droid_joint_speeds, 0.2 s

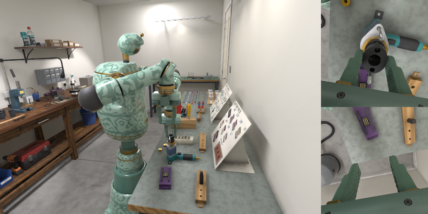R joints 121 86 -100 121 148 -131 -2, 331 -413 326, 0 0 -100, 100 -8 0, 48. L joints 95 -24 -108 74 122 -86 26, 322 -185 148, 1 0 -100, 100 -8 1, 37. Torso joints 422. Base. Camera 419 -1145 613, -15 94 -29, 99 14 -4

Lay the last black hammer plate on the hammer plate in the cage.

[0.00, 0.00, 0.00, 0.00, -0.01, 0.01, -0.01, 0.57, -0.04, 0.01, 0.03, -0.01, -0.03, -0.04, 0.01, 0.76, 0.002, 0.000, 0.000, 0.00]
